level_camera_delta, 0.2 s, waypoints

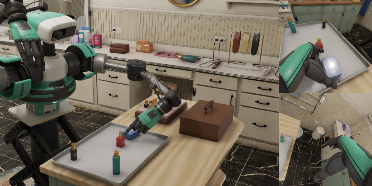R -332 262 1033, 0 100 0, 63 0 -77, 96, tips 15 -12 123, 21 106 124, 4 106 125, -13 107 122, -28 104 102. L -15 638 1378, -53 77 36, 57 0 82, 71, tips 15 12 123, 15 -104 124, 6 -44 74, -10 -40 66, -21 -39 60. Base. Camera 691, 0 32 95, 100 -1 0

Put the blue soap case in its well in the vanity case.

R500500500 L500502500500500500490t500492501i500506501m500500500r500500500l500500500 B500500500
